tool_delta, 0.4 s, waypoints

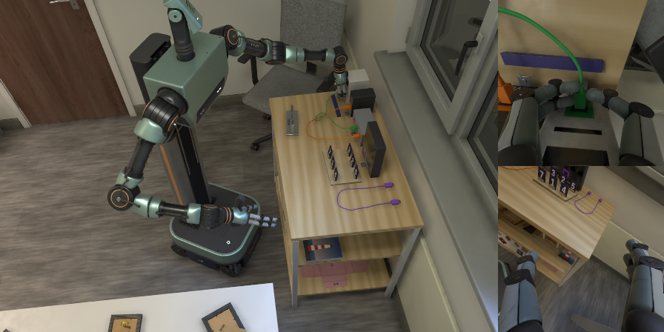R -52 1416 915, 82 49 30, 51 -38 -77, 126, tips 0 -75 146, 12 74 147, -12 74 147. L 355 1518 1699, 9 100 -3, -10 4 99, 11, tips 0 16 130, 12 -10 129, -12 -15 131. Base. Camera 1558, -6 77 63, 100 8 0

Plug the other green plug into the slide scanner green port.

R500500500 L501500499500500500514t500506500i500490501m500495499 B500500500
